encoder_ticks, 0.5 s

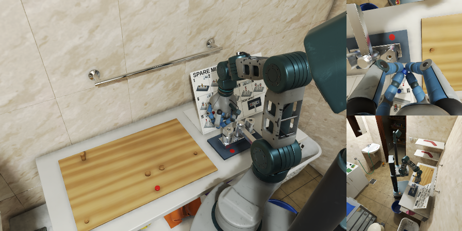R joints 105 -64 6 121 -1 54 -45, 256 -362 141, 0 1 -100, 100 9 0, 15, tips 0 -16 158, 17 0 158, 0 18 158, -13 0 157. Torso joints 595. Base. Camera 55 463 916, 34 -66 -67, -88 -47 2
3237,1322,2112,3425,2041,2659,1533,15,0,-16,158,17,0,158,0,18,158,-13,0,157,595,0,0,2048

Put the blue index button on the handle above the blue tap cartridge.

3351,1406,2173,3290,2046,2726,1262,1,0,-9,155,7,0,154,2,7,153,-9,0,154,595,0,0,2048
